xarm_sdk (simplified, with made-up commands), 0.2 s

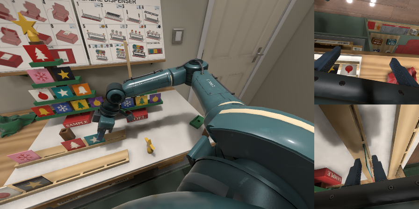R 463 -83 76, 20 45 -87, -91 42 1, 24. L 342 314 145, 25 -1 -97, 49 86 12, 110. Base. Head -44 36. Camera 92 -61 440, 58 -56 -59, -69 -72 0
right.set_servo_cartesian([463.2, -82.6, 75.6, 179.6, 29.8, -114.9])
right.set_gripper_position(187)
left.set_servo_cartesian([341.6, 313.7, 145.0, 172.9, 12.9, 148.9])
left.set_gripper_position(850)
base.move(0.0, 0.0, 0.0)
head.move(-43.8, 36.1)

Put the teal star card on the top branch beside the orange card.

right.set_servo_cartesian([463.1, -82.6, 75.5, 179.6, 29.7, -114.9])
right.set_gripper_position(2)
